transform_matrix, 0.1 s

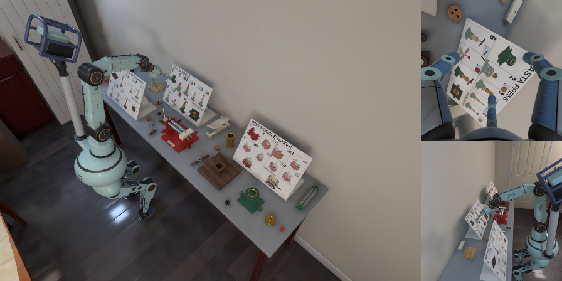R 520 71 253, 54 6 -84, 84 -6 54, 121, tips 0 -69 147, 59 34 147, -59 34 147. Base. Camera -304 -1312 1396, 44 48 -76, 72 -69 -2
matrix: 0.012 0.841 0.542 0.520 0.996 -0.055 0.064 0.071 0.084 0.539 -0.838 0.253; gripper: 0.121; thumb: 0.000 -0.069 0.147; index: 0.059 0.034 0.147; middle: -0.059 0.034 0.147
base: 0.000 0.000 0.000

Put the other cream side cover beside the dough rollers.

matrix: 0.012 0.841 0.542 0.520 0.996 -0.056 0.065 0.070 0.085 0.539 -0.838 0.253; middle: -0.060 0.035 0.147
base: 0.006 0.029 0.000
